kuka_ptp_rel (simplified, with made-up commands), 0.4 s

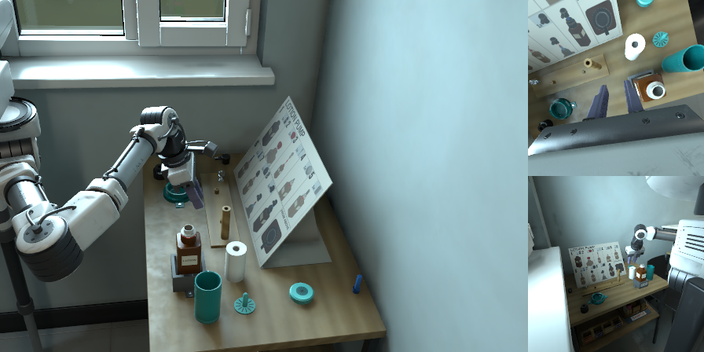R joints 71 93 -73 136 84 -90 -114, 645 -16 194, 38 0 -93, -2 -100 0, 28. Torso joints 604. Base. Camera 630 -1057 1034, 13 80 -59, 99 -10 8

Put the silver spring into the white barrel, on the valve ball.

PTP_REL {A1 -15.09, A2 0.71, A3 -5.46, A4 -3.87, A5 -5.15, A6 2.81, A7 3.75}
GRIP(30.5)
